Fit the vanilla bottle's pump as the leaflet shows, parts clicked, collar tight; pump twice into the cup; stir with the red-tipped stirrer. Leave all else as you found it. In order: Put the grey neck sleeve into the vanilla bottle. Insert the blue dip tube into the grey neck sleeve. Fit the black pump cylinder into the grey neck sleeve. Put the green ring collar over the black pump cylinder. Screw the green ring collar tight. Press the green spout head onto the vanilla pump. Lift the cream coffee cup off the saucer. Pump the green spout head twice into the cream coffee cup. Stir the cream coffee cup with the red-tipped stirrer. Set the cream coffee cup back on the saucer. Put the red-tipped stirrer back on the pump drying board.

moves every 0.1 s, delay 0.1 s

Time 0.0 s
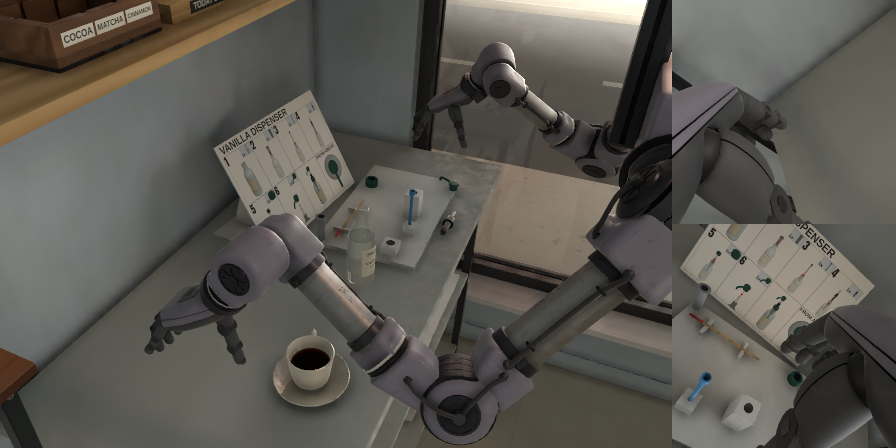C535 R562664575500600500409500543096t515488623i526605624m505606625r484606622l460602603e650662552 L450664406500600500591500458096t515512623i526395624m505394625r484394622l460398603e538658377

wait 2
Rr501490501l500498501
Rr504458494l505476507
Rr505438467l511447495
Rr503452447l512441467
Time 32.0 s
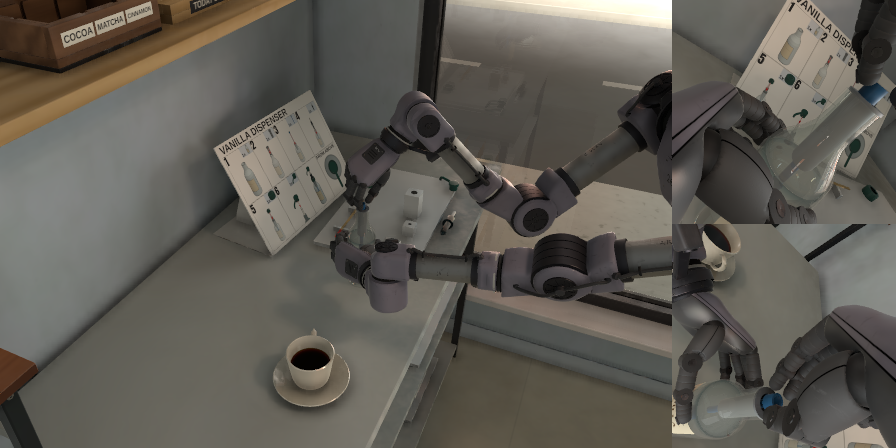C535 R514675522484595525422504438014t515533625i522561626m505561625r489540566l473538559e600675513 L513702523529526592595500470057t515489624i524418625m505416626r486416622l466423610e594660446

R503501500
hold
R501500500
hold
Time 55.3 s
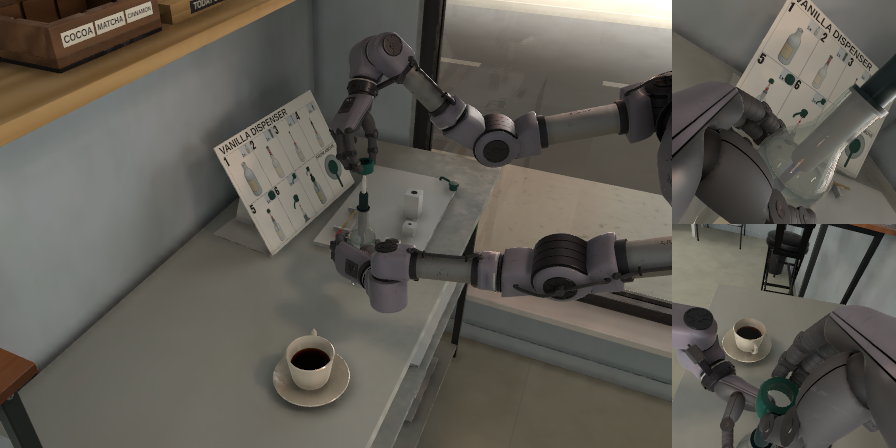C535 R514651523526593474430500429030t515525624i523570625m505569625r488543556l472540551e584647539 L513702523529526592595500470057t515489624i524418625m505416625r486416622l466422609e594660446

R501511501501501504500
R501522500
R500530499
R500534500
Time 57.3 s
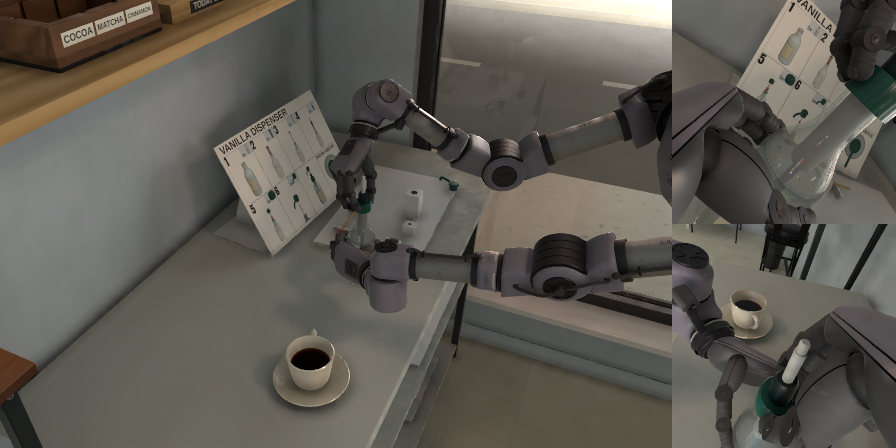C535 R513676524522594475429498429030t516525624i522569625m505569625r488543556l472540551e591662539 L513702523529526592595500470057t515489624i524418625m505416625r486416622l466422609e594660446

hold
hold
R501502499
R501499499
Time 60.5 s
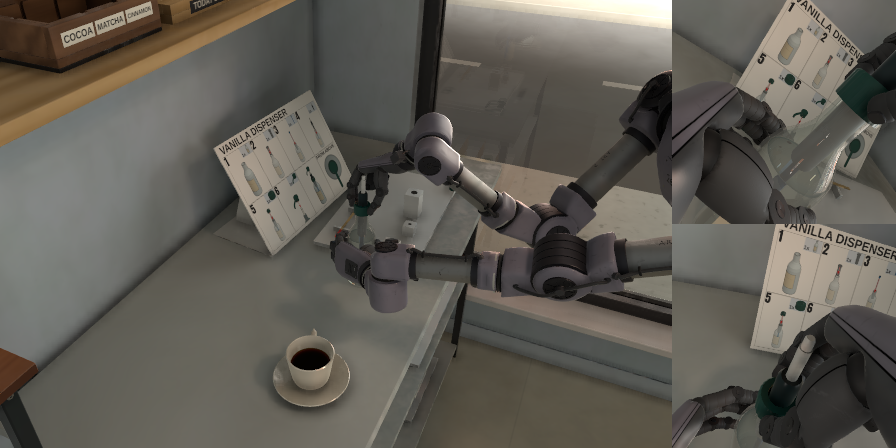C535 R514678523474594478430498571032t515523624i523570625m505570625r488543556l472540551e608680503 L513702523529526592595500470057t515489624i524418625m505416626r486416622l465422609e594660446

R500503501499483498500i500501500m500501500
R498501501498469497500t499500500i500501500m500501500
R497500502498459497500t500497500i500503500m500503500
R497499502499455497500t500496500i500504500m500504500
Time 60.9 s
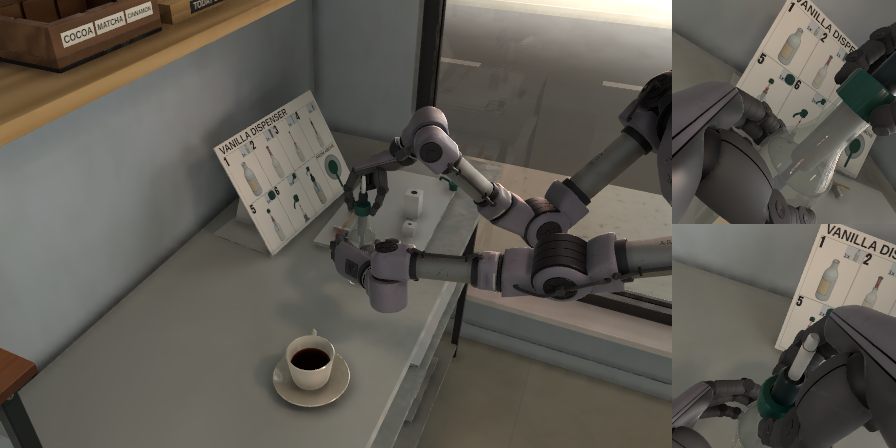C535 R513679523488594469408502539036t515522624i523572625m505572625r488543556l472540551e605681515 L513702523529526592595500470057t515489624i524418625m505416626r486416622l465422609e594660446

R497498501499454496500i500502500
R496498500499453496500i500501500r500498504l500499504
R496498500500453496500r500499505l501498505
R497498499501453496500r500499505l501498506
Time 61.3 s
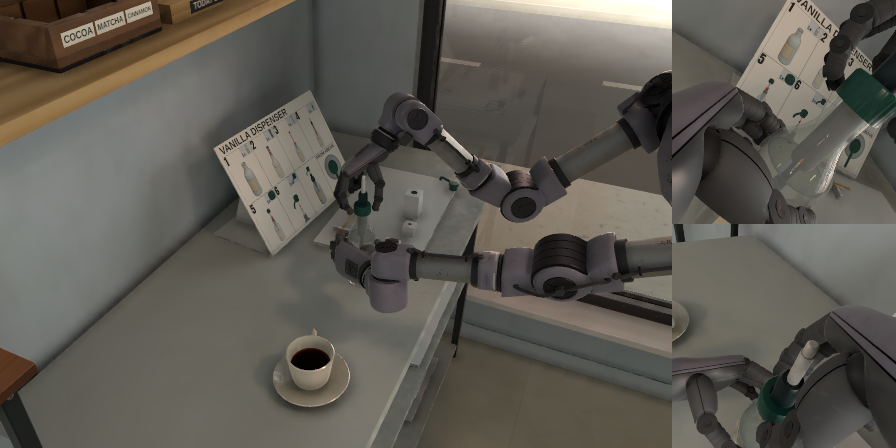C535 R513679523516594470404508475042t515519624i523575625m505575625r488541559l473539554e597672532 L513702523529526592595500470057t515489624i524418625m505416626r486416622l465422609e594660446

R497498498501453497500r500499505l500499504
R498498497501455497500r500499505l500500503
R499498497501462498500l500500502
R499499497502471499500
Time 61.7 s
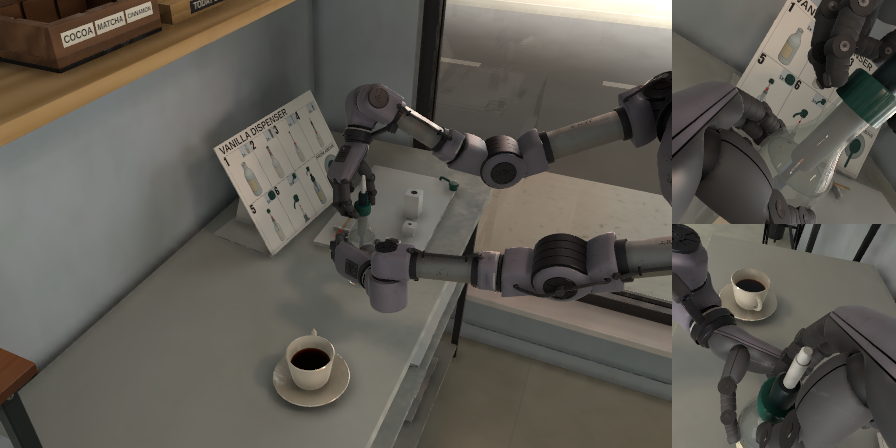C535 R513678523534593488438513423042t515518624i523575625m505575625r489540565l473538559e585652534 L513702523529526592595500470057t515489624i524418625m505416626r486416622l465422609e594660446

R500500498502476499500
R500500498502478499500
R500499499501487500500
hold
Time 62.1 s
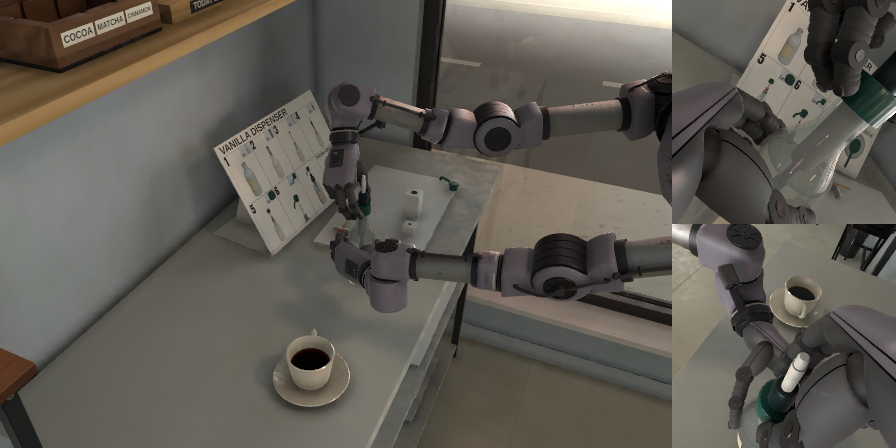C535 R513677522536593500462515409042t515518624i523575625m505575625r489541566l473538559e580633531 L513702523529526592595500470057t515489624i524418625m505416626r486416622l466422609e594660446

hold
hold
Rt500502500i500498500m500497500
Rt500505500i500496500m500495500
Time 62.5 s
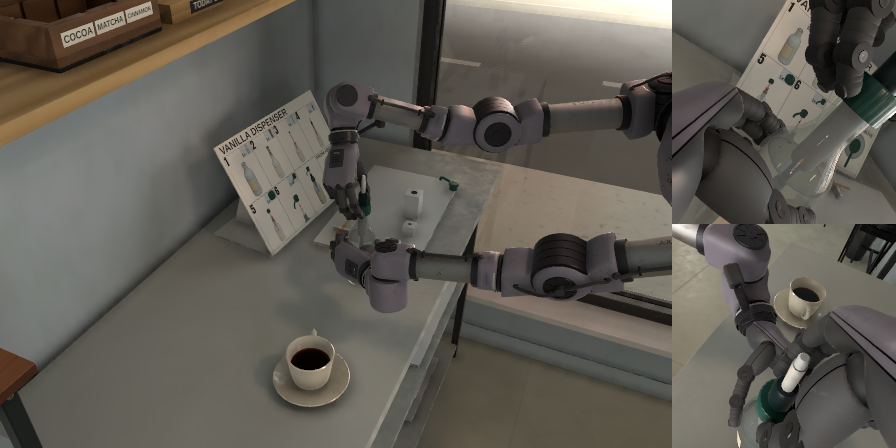C535 R513678523536593500462515409041t515519624i523574625m505574625r489541566l473538559e580634531 L513702523529526592595500470057t515489624i524418625m505416626r486416622l465422609e594660446

Ri500496500m500495500
Rt500501500i500496500m500495500
Rt500499500i500496500m500499500
Ri500496500
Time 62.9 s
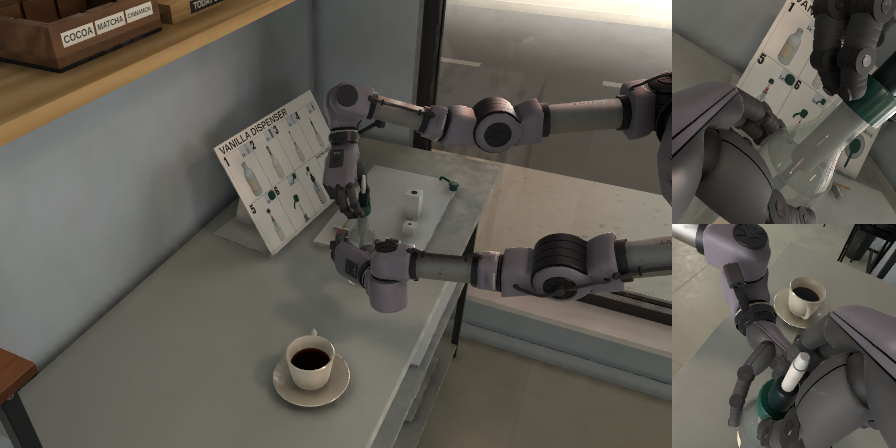C535 R513678523536593500462515409035t515520624i522569625m505570626r489541566l473538559e580634531 L513702523529526592595500470057t515489624i524418625m505416626r486416622l465422609e594660446

Ri500496500
Rt500506499i500499500m500496499
Rt501513498i500496499m500493498r500500497l500500498
Rt501515497i500494498m500493497
R500500500500503500500r500500497l500500497
R500500501500512500500t501514497i499493498m500492498r500500497
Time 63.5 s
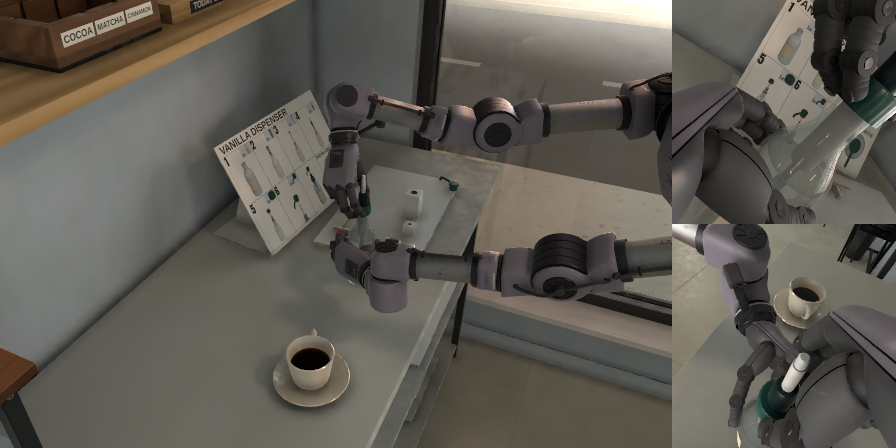C535 R513678523536593500462515409031t515522624i522568625m505569625r489541563l473538558e580635531 L513702523529526592595500470057t515489624i524418625m505416626r486416622l465422609e594660446

R500500502500521500500l500500498
R501501502500525500500t502514497r500500497l500500498
R500501502500531500500t502517496i499492498m500491497r500501497l500500498
R500501503500539500500t502519496i499491498m500490497l500501498
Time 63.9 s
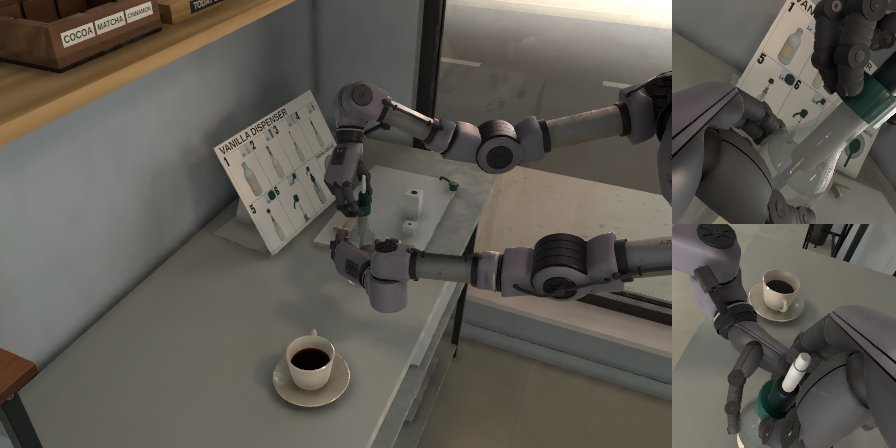C535 R513678523534593489436515424031t515522624i522568625m505569625r488541559l473538555e586654533 L513702523529526592595500470057t515489624i524418625m505416626r486416622l465422609e594660446

R502501503500543500500t502520495m500489496r500501498l500501498
R502501503500545499500r500501498l500501498
R502500502500544499500i499490497
R502499502500544500500r500501499l500501499
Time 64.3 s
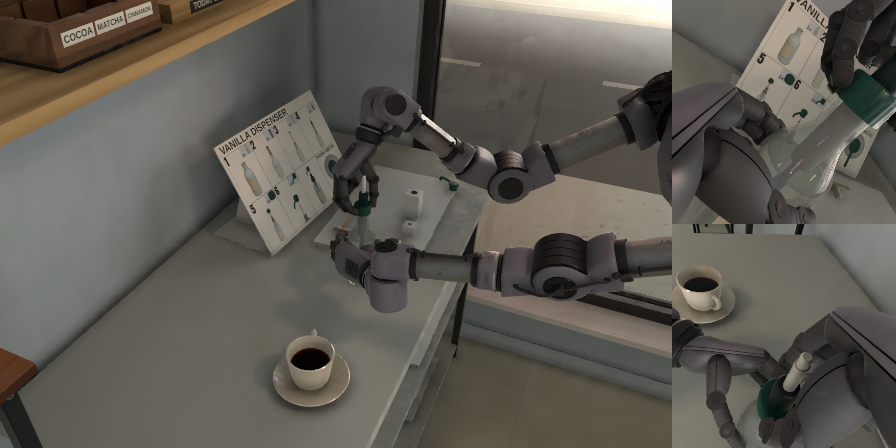C535 R513678523522593471404515476031t515523624i522567625m505569625r488542556l473539552e595670530 L513702523529526592595500470057t515489624i524418625m505416626r486416622l465422609e594660446

R503499501500544500500
R503499501500545499500t502517496i499492498m500491497l500501499
R502500500500545499500t503519495i499491497m500490496
R502500500501546499500
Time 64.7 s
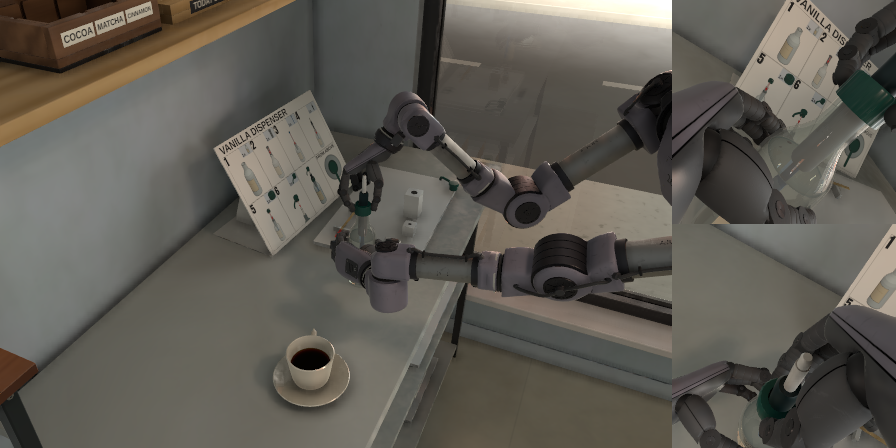C535 R513678524500593463409515538031t514523624i522567625m505569625r488543556l472540551e601677517 L513702523529526592595500470057t515489624i524418625m505416626r486416622l465422609e594660446

R503500499501544499500m500489496
R503499498501544500500
R503499498501545500500t502517496i499492498m500491497
R502499498500544499500t502519495i499490498m500490497
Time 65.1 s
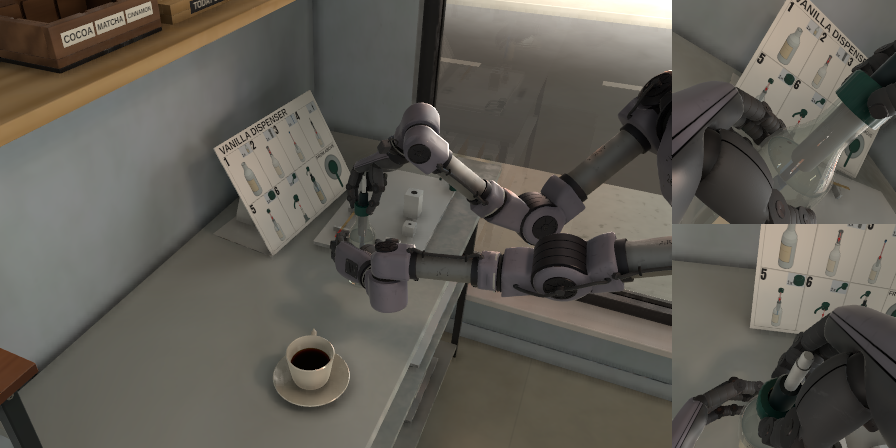C535 R514678524477593471450515585031t515523624i522568625m505569625r488543556l472540551e603675504 L513702523529526592595500470057t515489624i524418625m505416626r486416622l465422609e594660446

R502499498500545499500
R502499498500544500500
R501499498500532500500t502513497i499493498m500492497
R501499499
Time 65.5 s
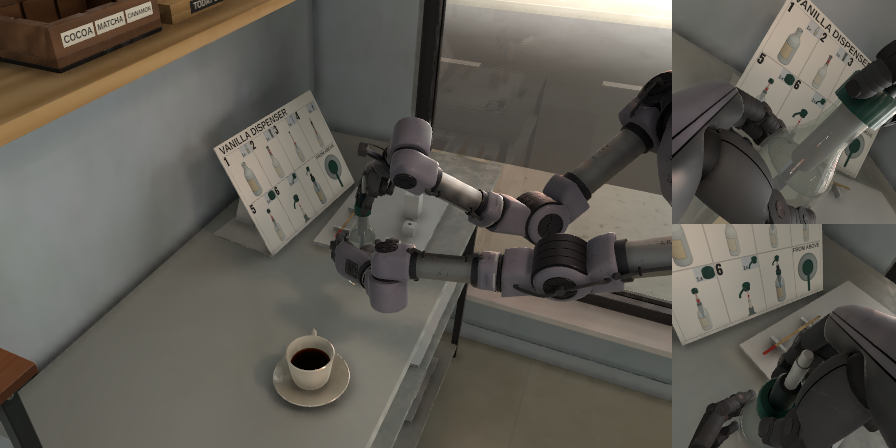C535 R514678523465593489509515598031t515523624i522568625m505569625r488543556l472540551e599668499 L513702523529526592595500470057t515489624i524418625m505416626r486416622l465422609e594660446

R501499500500503500500
Rt502515497i499492498
hold
Rt501507499i500497499m500496499
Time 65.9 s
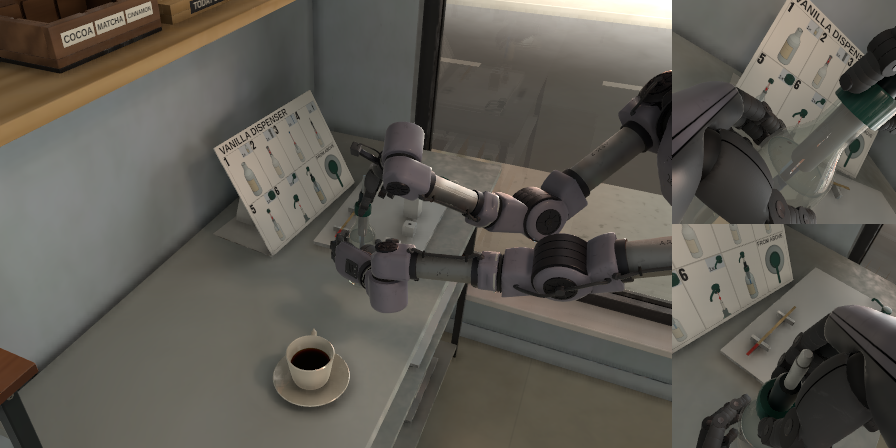C535 R514678524464593492516514598031t515522624i522568625m505569625r488543556l472540551e599668499 L513702523529526592595500470057t515489624i524418625m505416626r486416622l465422609e594660446

R500499500499497499500t500499500i500501500m500501500
R500499500499496499500
R500499500500495500500i500501500m500501500
R500500500500484500500t500499500
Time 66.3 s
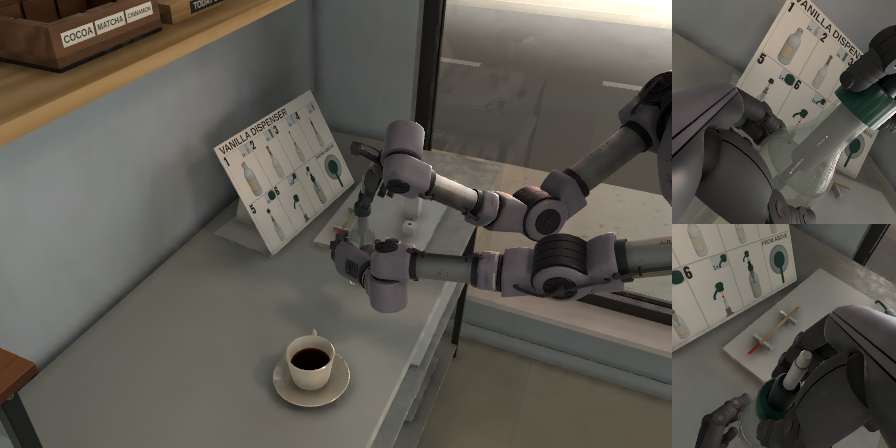C535 R514678524465593490512515598035t515520624i522570625m505570625r488543556l472540551e599668499 L513702523529526592595500470057t515489624i524418625m505416626r486416622l465422609e594660446

R499500501500469500500t500498500i500502500m500502500
R498500503500458500500t500496500i500504500m500504500
R498501503500452500500
R497500502499450500500t500499500i500503500m500503500r500499503l500499503
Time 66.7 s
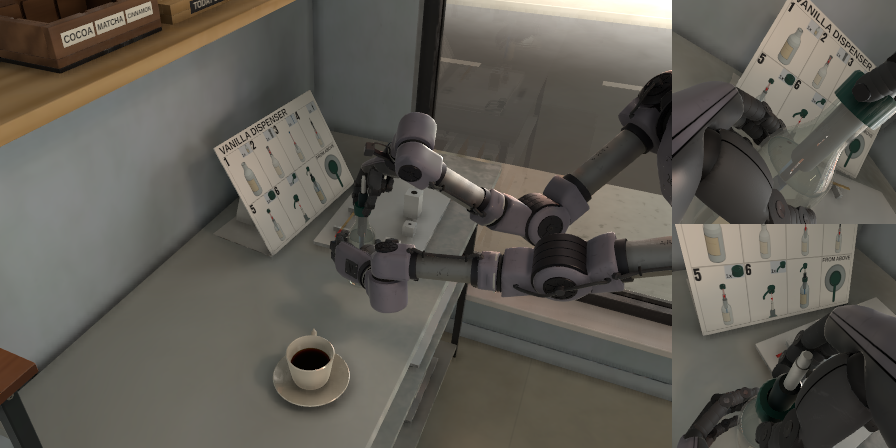C535 R514678524476593474460515590042t515517624i523573625m505574626r488543556l472540551e603674503 L513702523529526592595500470057t515489624i524418625m505416626r486416622l465422609e594660446

R497500501499449500500t500501500r500498506l500499504
R497500501500449500500i500501500r500497507l500499504
R497500500500450500500r500499505l500499505
R497499500499449500500r500500504
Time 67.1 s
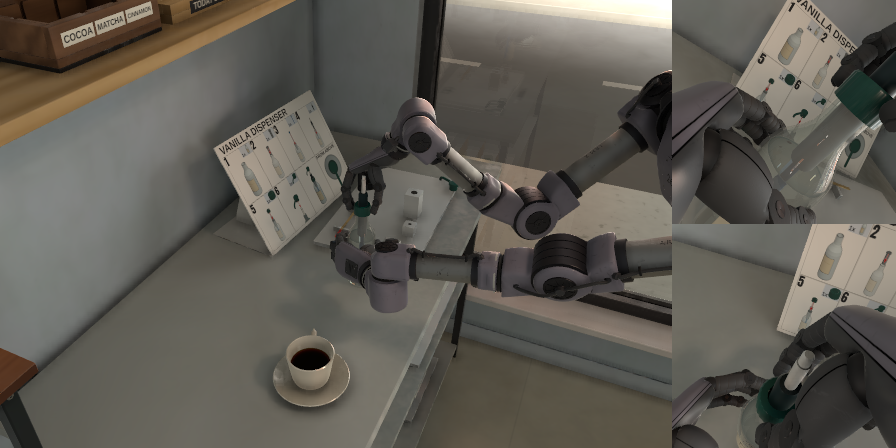C535 R513678523499594465410515541042t515518624i523575625m505575626r489540563l473538556e600676517 L513702523529526592595500470057t515489624i524418625m505416626r486416622l465422609e594660446

R497499499499449500500l500499503
R497499499499449500500r500500502
R497499498499449500500
R498499498499449500500
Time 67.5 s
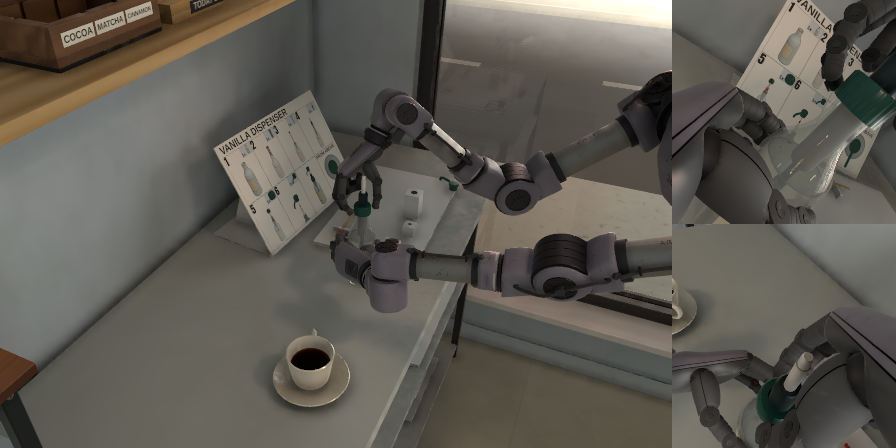C535 R513678523523594474406515470042t515518624i523575625m505575626r489540566l473537559e593668531 L513702523529526592595500470057t515489624i524418625m505416626r486416622l465422609e594660446

R499499497499450499500
R500500497499457499500
R500499497499467500500
R500500498500474501500
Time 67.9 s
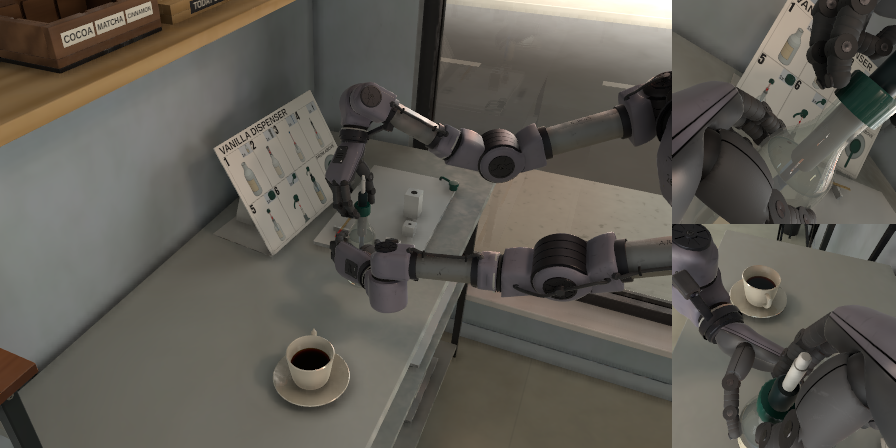C535 R513678523536593491441515421042t515518624i523575625m505575626r489540566l473537559e584649533 L513702523529526592595500470057t515489624i524418625m505416625r486416622l466422609e594660446

R500500499500476500500
R500499499500482500500
hold
R501501500
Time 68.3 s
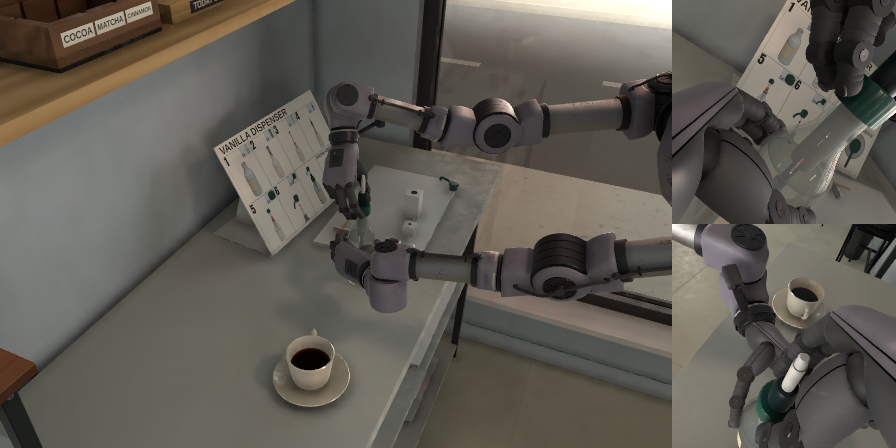C535 R513678523536593500462515409042t515518624i523575625m505575626r489540566l473537559e580634531 L513702523529526592595500470057t515489624i524418625m505416626r486416622l466422609e594660446

hold
hold
Rt500501500i500499500m500499500
Rt500504500i500496500m500495500
Rt500505500i500495500m500495500
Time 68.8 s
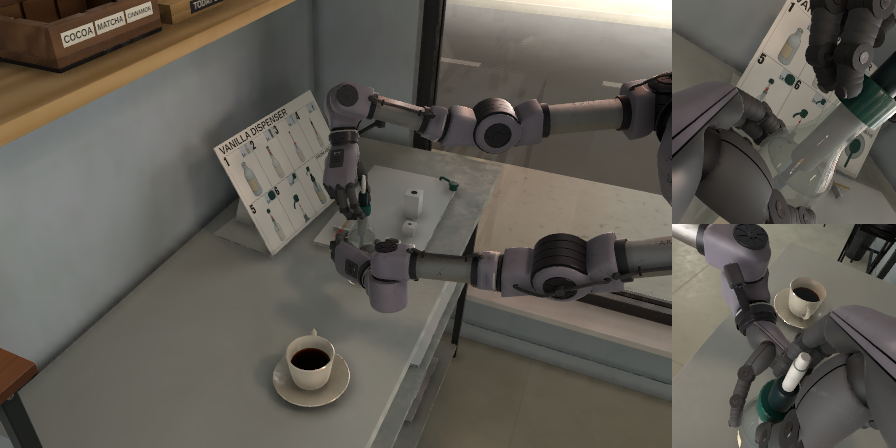C535 R513678523536593500462515409041t515519624i523574625m505575626r489540566l473537559e580634531 L513702523529526592595500470057t515489624i524418625m505416626r486416622l466422609e594660446

Rt500505500i500495500m500494500
Rt500499500i500495500m500494500 Lt503469494i498518498m500512498
Ri500495500m500500499
Rt500506499i500498500m500497499
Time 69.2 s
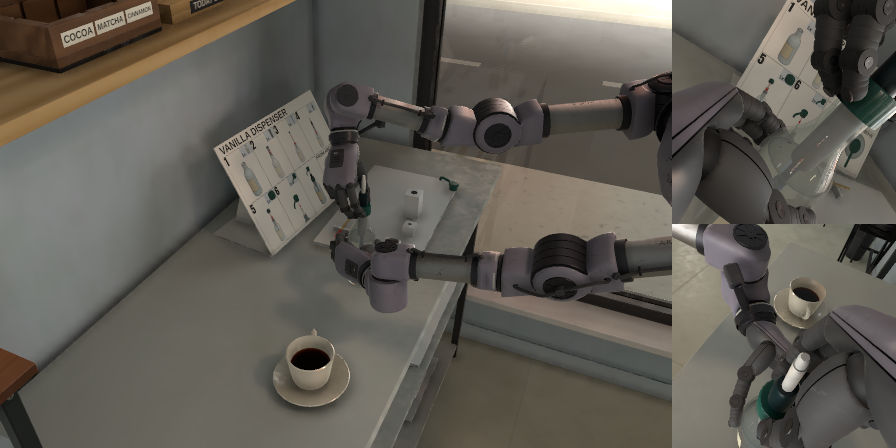C535 R513678522536593500462515409035t515520625i522568626m505570626r489540566l473537559e580634531 L513702523529526592595500470057t515489624i524418626m505416626r486416622l466422609e594660446

Rt501516497i500496499m500494498r500500497l500500498
Rt501519496i500494498m500491497
R500500500500507500500t501515497m500492498r500500497l500500497
R499500501500517500500t501515497i499493498m500491497r500500497
R500501502500524500500l500500498
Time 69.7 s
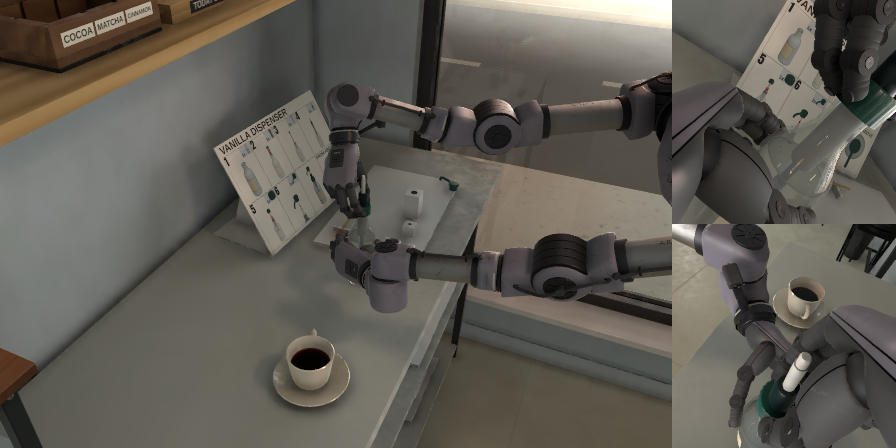C535 R513678522536593498456515412031t515523624i522568625m505570626r489540563l473538556e582642532 L513702523529526592595500470057t516489624i524418626m505416626r486416622l466422609e594660446

R501501502500528500500t502518496i499492498m500490497r500500497l500500498
R501501502500535500500t502520495i499491498l500500498
R501501503500542500500t502521494m500489496r500501497l500501498
R501501503500545500500l500501498
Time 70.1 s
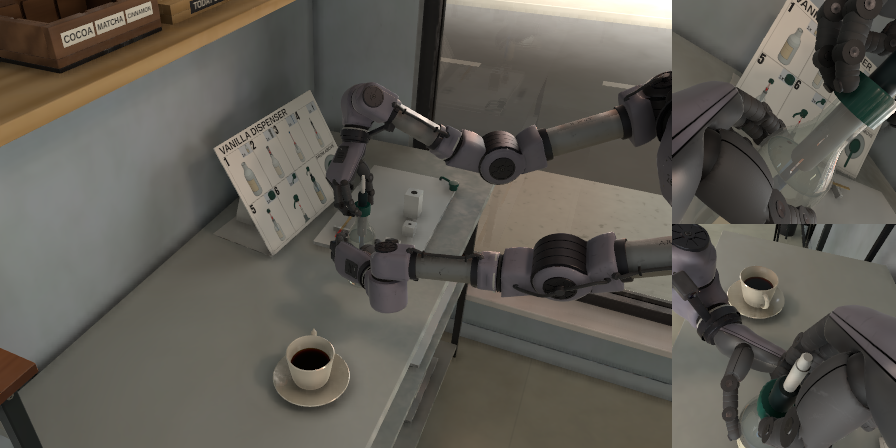C535 R513678523531593483422515439031t515523624i522568625m505569626r489541559l473538554e590661533 L513702523529526592595500470057t516489624i524418626m505416626r486416622l465422609e594660446

R502501502500545499500r500501498
R502501502500544499500r500501498l500501499
R502501502500545500500
R503501501500545500500
